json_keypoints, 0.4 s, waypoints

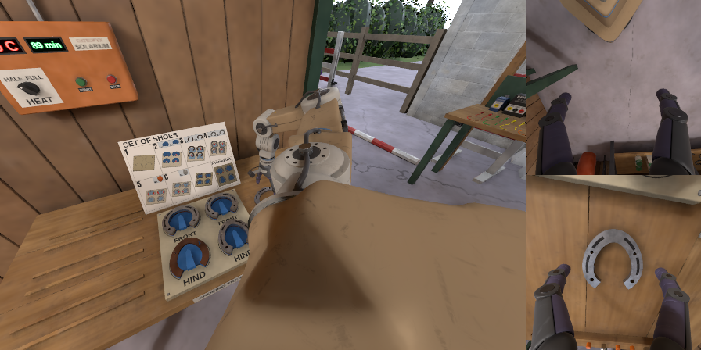R 175 -661 56, 0 0 -100, 74 -67 0, 126, tips 0 -73 146, 0 72 147. L 307 312 97, 0 0 -100, -63 77 0, 126, tips 0 74 147, 0 -73 147. Base. Head -75 39. Camera 40 -85 617, 20 -75 -63, -97 -26 0
{"right": {"points": [174.7, -661.4, 175.8, 120.4, -612.7, 55.8, 229.1, -710.3, 55.9], "thumb": [0.0, -73.1, 145.7], "index": [0.0, 72.2, 146.5]}, "left": {"points": [306.2, 311.9, 217.3, 260.3, 368.8, 97.4, 352.9, 255.8, 97.3], "thumb": [0.0, 74.1, 146.5], "index": [0.0, -73.0, 146.8]}, "base": [0.0, 0.0, 0.000], "head": [-1.310, 0.678]}

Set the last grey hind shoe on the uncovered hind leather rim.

{"right": {"points": [174.2, -661.2, 134.8, 121.1, -611.6, 14.5, 228.9, -710.2, 15.0], "thumb": [0.0, -73.0, 145.8], "index": [0.0, 72.9, 146.2]}, "left": {"points": [306.2, 311.9, 217.3, 260.3, 368.8, 97.3, 352.9, 255.8, 97.3], "thumb": [0.0, 74.0, 146.6], "index": [0.0, -72.6, 146.9]}, "head": [-1.308, 0.678]}
